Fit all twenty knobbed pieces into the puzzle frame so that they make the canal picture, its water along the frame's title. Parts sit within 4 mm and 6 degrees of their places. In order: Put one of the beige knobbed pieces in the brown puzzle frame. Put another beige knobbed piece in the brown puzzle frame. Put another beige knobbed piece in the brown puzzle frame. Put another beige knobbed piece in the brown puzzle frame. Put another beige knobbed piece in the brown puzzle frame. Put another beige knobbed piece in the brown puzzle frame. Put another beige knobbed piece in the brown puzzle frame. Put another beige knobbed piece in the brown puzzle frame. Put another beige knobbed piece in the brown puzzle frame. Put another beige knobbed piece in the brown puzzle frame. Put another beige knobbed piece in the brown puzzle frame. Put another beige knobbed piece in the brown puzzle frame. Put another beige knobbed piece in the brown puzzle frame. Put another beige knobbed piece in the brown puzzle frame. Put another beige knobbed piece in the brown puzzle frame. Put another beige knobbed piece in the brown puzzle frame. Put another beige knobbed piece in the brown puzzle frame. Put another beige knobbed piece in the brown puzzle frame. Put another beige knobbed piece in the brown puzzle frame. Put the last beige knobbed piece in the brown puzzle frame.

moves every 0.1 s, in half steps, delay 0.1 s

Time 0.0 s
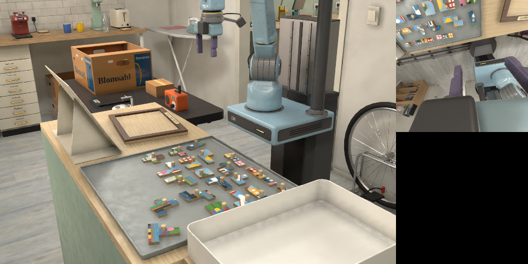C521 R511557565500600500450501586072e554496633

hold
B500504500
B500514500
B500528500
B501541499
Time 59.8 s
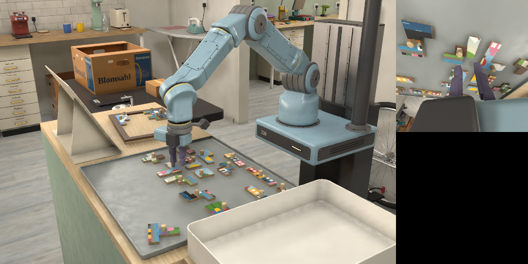C521 R486624510500600500420500560021e536535562

R502522489498510500500
R500516498
R500510500500502500500
hold
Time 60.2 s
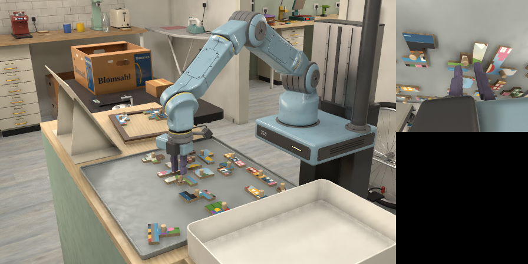C521 R486628509500600500423500564021e535537561

hold
R500508500500498500500
R500518500
R500522500
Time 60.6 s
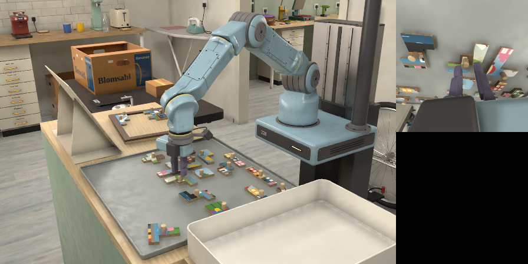C521 R486629509500600500422500563021e535538560

R500520502
R498516502
R498510500
hold
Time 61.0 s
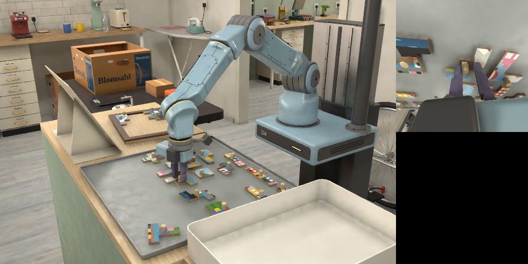C521 R486633509500600500423500563021e534540559

R500500500
hold
hold
R500500500500500500479
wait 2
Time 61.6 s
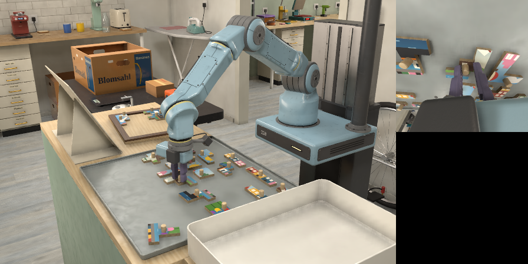C521 R486633509500600500422500563011e534540559

hold
hold
hold
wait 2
R500484500
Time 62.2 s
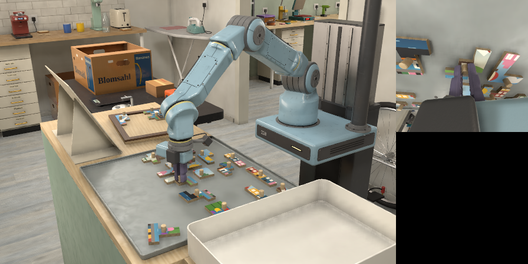C521 R486633509500600500422500563010e534540559

R500466502
R496450515
R489444532
R478452562500502500500e504454538
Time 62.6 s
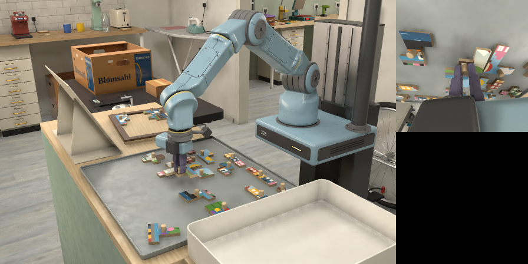C521 R485625511500600500423500563010e535536561

R472468592
R466482613500504500500
R462494624
R462500624502504500500
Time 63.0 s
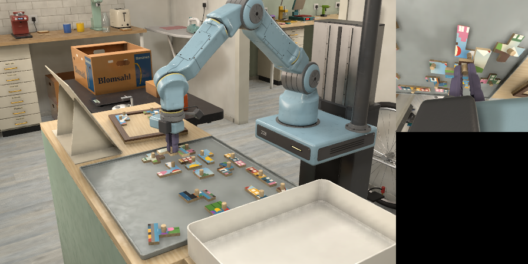C521 R479619532500600500424500565010e534526572

R460500626
R460498628500504500500
R462500626
R462500626500504500500
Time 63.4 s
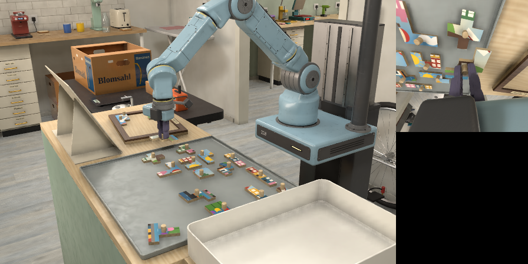C521 R470619560500600500426500567010e530520587

R462500626
R460500626500504500500
R460500626
R462500626502504500500
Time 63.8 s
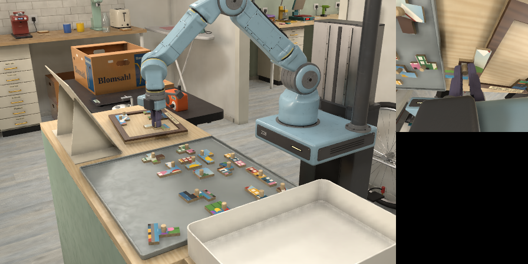C521 R462619587500600500427500569010e525518601

R462500626
R462500626500504500500
R460500626
R460500626500504500500
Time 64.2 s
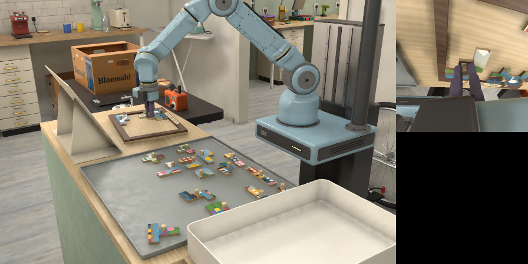C521 R454619614500600500429500570010e520520616

R462500624500504500500
R465502617500504500500
R468504604500504500500
R472508588
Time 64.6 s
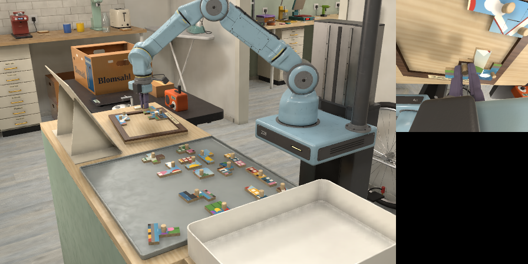C521 R446620640500600500431500572010e515525630

R477514573500502500500
R484524551
R491530530500502500500
R494528513
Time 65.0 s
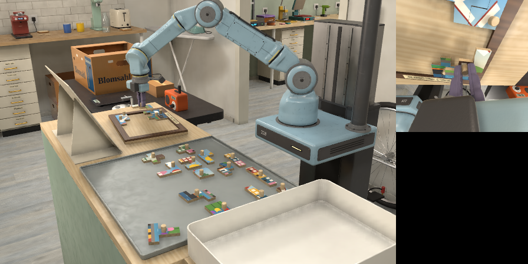C521 R441624655500600500432501573010e510533640

R499522504
R500514500
R500508500
R500504500
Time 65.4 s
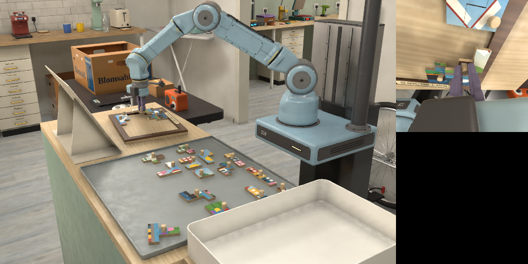C521 R441628655500600500432500574010e509535640

hold
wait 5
R500502500
R500506498500502500500
R500508498
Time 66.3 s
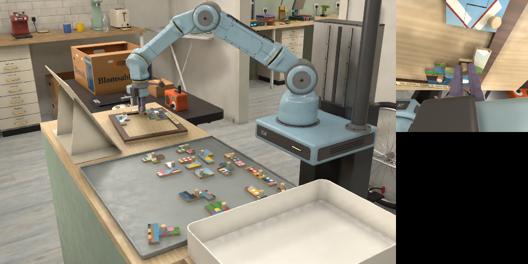C521 R441628655500600500432500574010e509535640

R500508500
R500506500
R500506500
R500508500
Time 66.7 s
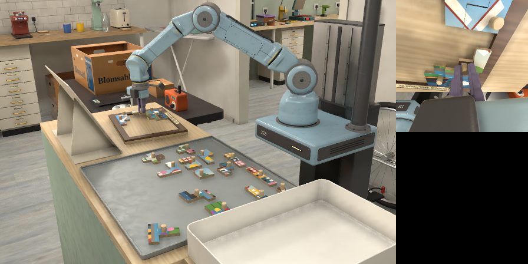C521 R441630655500600500433500574010e508536640

R502510502
R503508504
R502504502
R500502500
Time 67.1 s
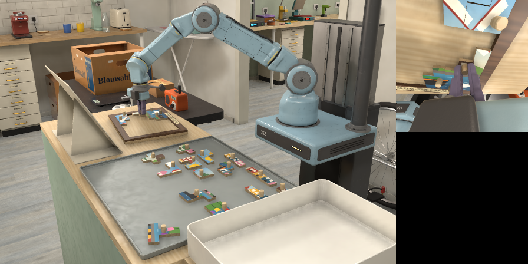C521 R441632655500600500433500574010e508537641

hold
hold
hold
R500500500500500500510
hold
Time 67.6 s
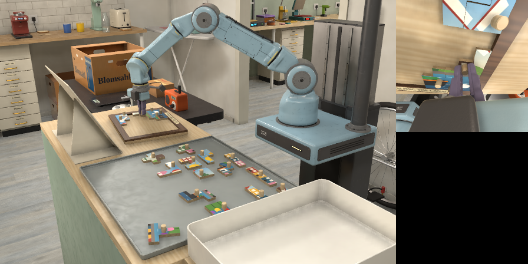C521 R441632655500600500433500574010e508537641

hold
hold
R500492500
R502478500
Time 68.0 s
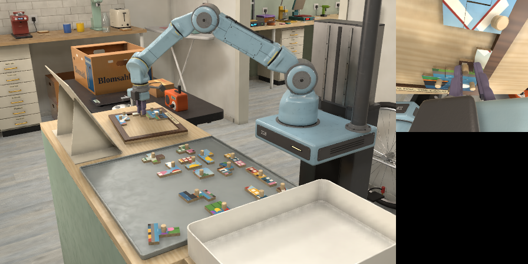C521 R441631655500600500433500574021e508536641

R505460493500498502500
R511448482498496502500
R528450459497494505500
R548466431497490505500
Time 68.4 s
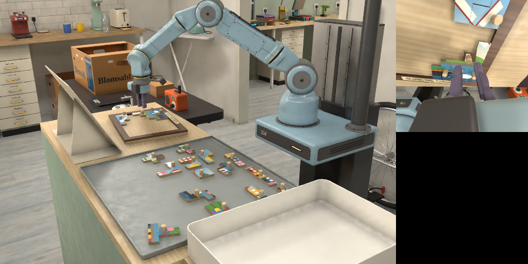C521 R443623652499600499432500573021e511531640

R562482411496488503500
R571492399494486503500e545446452
R573498399494486503500e545452454
R574500395496486503500
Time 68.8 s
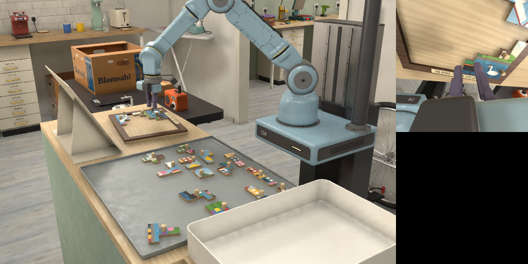C521 R459619630496600495424500565021e523516629

R572500397496486503500
R571500399494488503500
R573498399496488503500
R572500397498486500500
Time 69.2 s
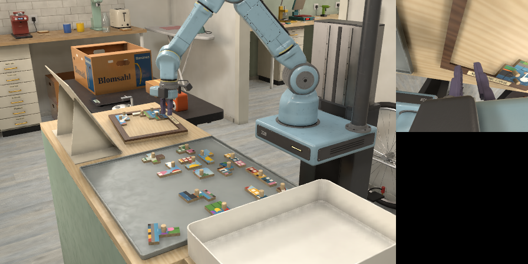C521 R472619611494599492419500559021e530510623

R572500397500486500500
R574500397500486500500
R574498397500486500500
R573500399500486498500
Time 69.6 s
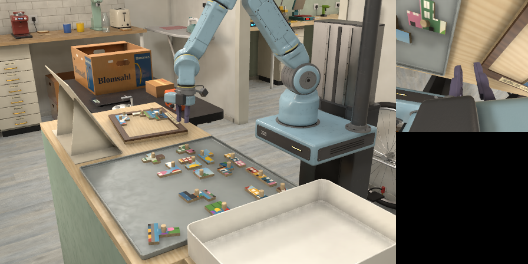C521 R488619588494599491413499550021e538505612

R573500399500486498500
R573500399500486500500
R574500397500486500500
R573500399500486500500
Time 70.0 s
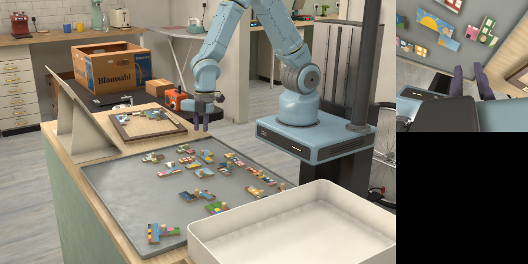C521 R504619566496599491408500540021e545504601

R573500399498486500500
R574500397498486500500
R573500399500488500500
R572500397500486500500
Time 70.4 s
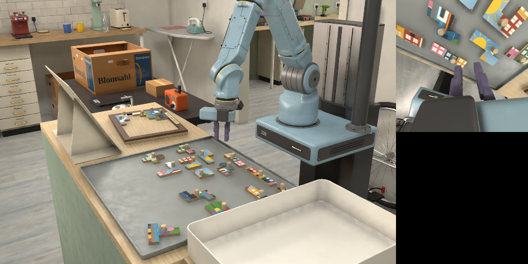C521 R520619544496599490405500531021e553504589

R572500397500486500500
R573500399500486498500
R574500397500486498500
R573500399500488500500
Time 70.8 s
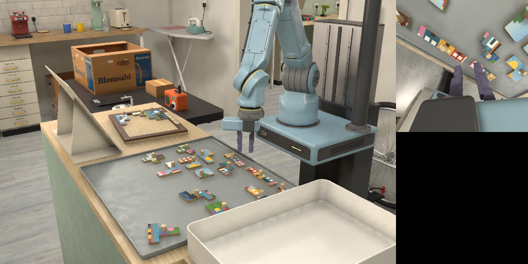C521 R536619522498599490402500521021e560507576

R569502404500486500500
R565508412498486500500
R549516429498486500500
R540524445500486500500
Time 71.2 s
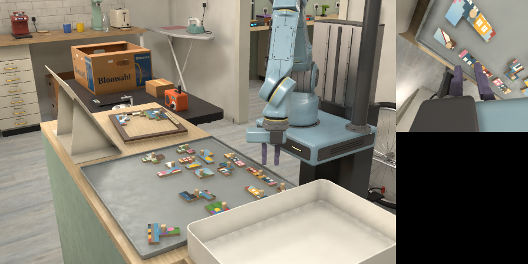C521 R550620502499599490401500511021e567513565

R525528466500488500500e511526466
R513528482500492500500
R505522493498494500500
R502516498
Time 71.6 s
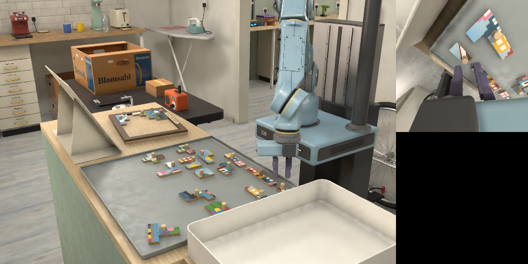C521 R555626495500599490400500503021e569518557

R500508500500500500500
hold
hold
hold
R500510502
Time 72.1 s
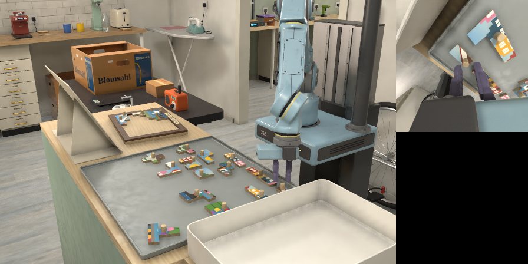C521 R555628495500599490400500502021e569519556

R500518502
R500522500
R500520500
R498516500500498500500
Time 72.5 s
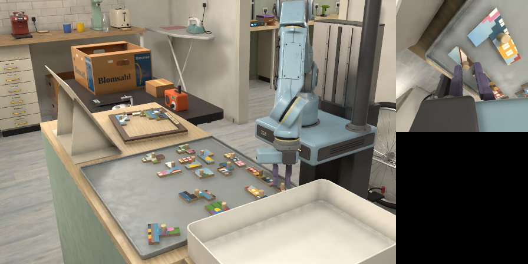C521 R555631495500599490400500502021e568521555

R498508500
R498502500
hold
hold
R500500500500500500479
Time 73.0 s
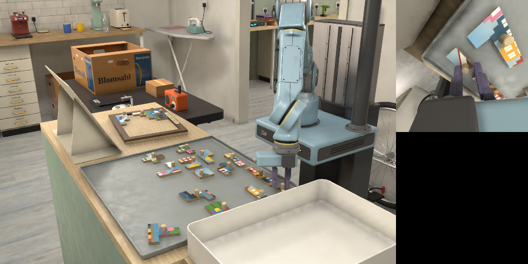C521 R555633495500599490400500501021e567522554

hold
hold
hold
hold
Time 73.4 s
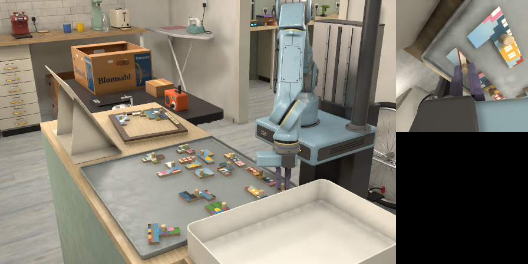C521 R555633495500599490400500501011e567522554

hold
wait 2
R500484500
R498468500500502500500
R490450512500510500500
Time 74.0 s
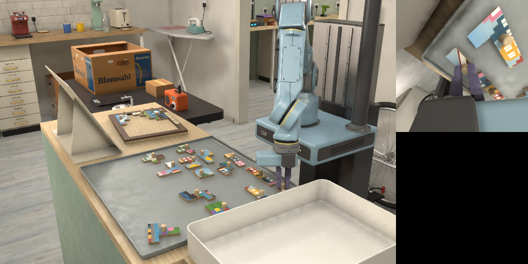C521 R555632495500599490400500501011e568521555

R478446526500520500500
R458454552500534500500
R439468575500544500500
R423484590500550500500
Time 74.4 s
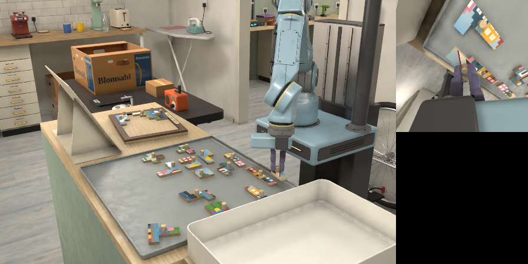C521 R550621501498599490401500516011e569514562

R420494594500554500500
R421500596500554500500
R421500596502554500500
R419500598502556500500
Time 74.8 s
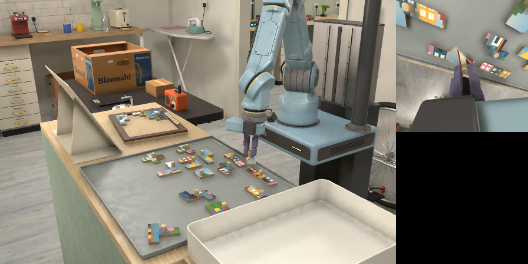C521 R533619521494599490415500553011e565508572

R421500596500554500500
R421500596500554500500
R421500596500554500500
R421500596500554500500
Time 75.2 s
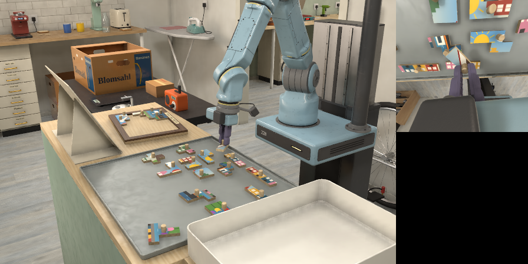C521 R516619542492599494444501583011e559506579

R422500596502554500500
R419500598502556500500
R421500596500554502500
R421500598500554502500
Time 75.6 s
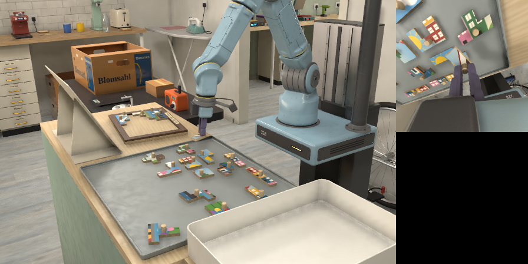C521 R499619563490600498482500598011e552506585

R421500598500554500500
R421500598500554500500
R421500598500556500500
R422500596502554500500e451530508
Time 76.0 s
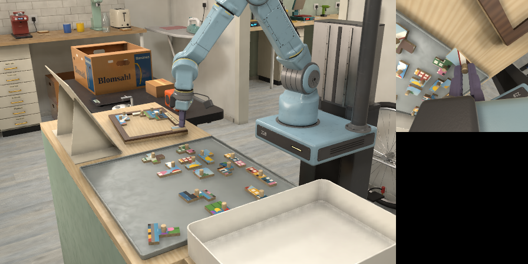C521 R479619587490599502528500596011e539511591

R421500598502554500500e447536509
R421500596500554502500
R422500596500554502500
R422502596500554500500
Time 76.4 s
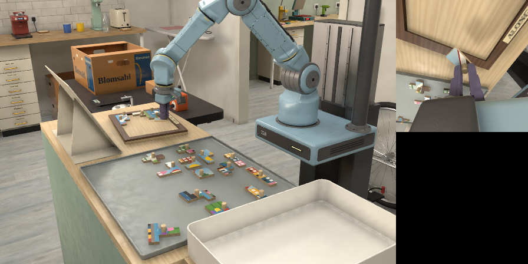C521 R464619606492599506560500580011e530517593

R421502596500554500500
R422500596500554502500
R424500595500554502500
R427502589500554502500
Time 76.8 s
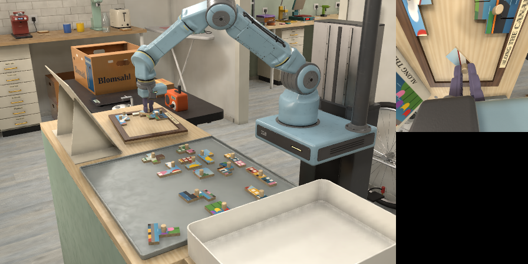C521 R447619627495599509587500549011e516528599

R433504584500554500500
R441508573500552500500
R453514560500550502500
R468522540500540502500
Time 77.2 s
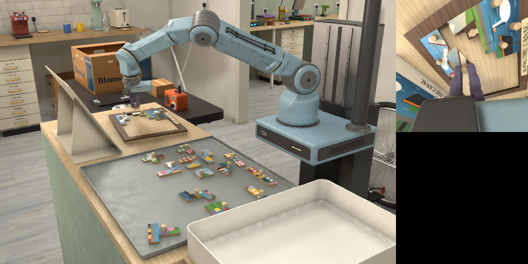C521 R431620647500599510600499505011e502547612

R480528526500530502500
R490528512500516500500
R496522503500506500500
R500514500
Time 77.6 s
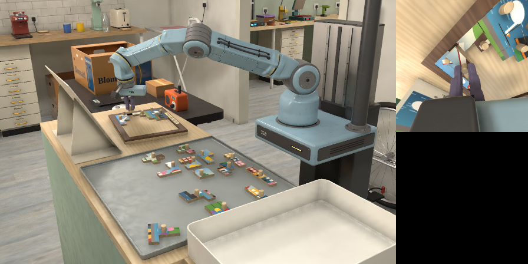C521 R427626652502599510599500486011e499554615

R500510500
hold
hold
hold
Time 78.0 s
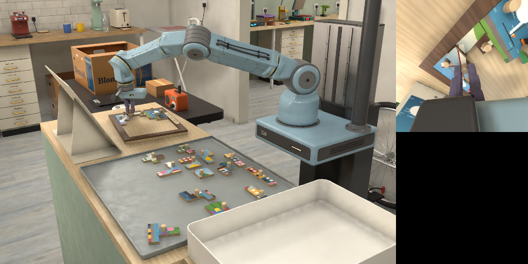C521 R427628652502599510599500486011e498555615

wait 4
R502502500502500498500
R502504498503500491500
R502506498502500488500
R500506500504500485500
